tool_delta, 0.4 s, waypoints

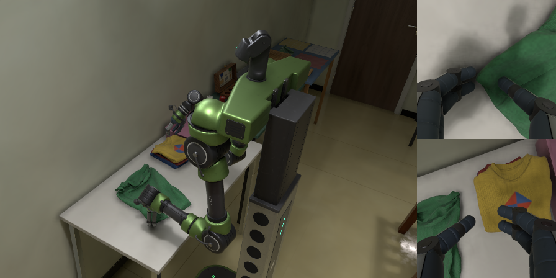R -110 1116 1723, -30 94 17, 65 7 75, 30, tips 0 -24 145, 12 23 146, -12 23 146. L -155 1308 1269, 0 100 5, 5 -5 100, 30, tips 0 24 145, 12 -23 146, -12 -23 147. Base. Camera 1328, 4 55 83, 100 -8 0

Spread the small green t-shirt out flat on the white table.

R500500500500500500499t500500500i500500500m500501500 L499500503500500500501t500500501i500500500m500499500
